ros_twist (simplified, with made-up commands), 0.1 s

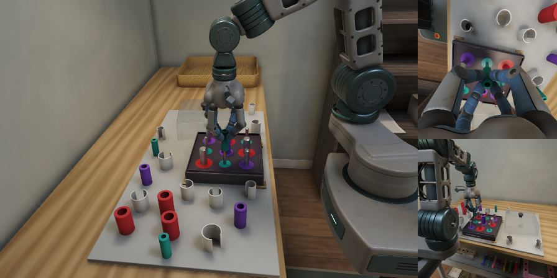R 424 -130 160, 1 0 -100, 84 -54 1, 16, tips 0 -18 157, 18 0 157, 0 17 158, -18 0 157. Base. Camera 370 536 552, 12 -84 -52, -99 -12 -4

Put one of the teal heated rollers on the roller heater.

twist: {linear: {x: -0.002, y: -0.001, z: -0.121}, angular: {x: 0.00, y: 0.00, z: 0.00}}
gripper: {position: 0.001}
thumb: {thumb_x: 0.000, thumb_y: 0.000, thumb_z: 0.000}
index: {index_x: 0.000, index_y: 0.000, index_z: 0.000}
middle: {middle_x: 0.000, middle_y: 0.000, middle_z: 0.000}
ring: {ring_x: 0.000, ring_y: 0.000, ring_z: 0.000}
cmd_vel: {linear: {x: 0.000, y: 0.000}, angular: {z: 0.00}}
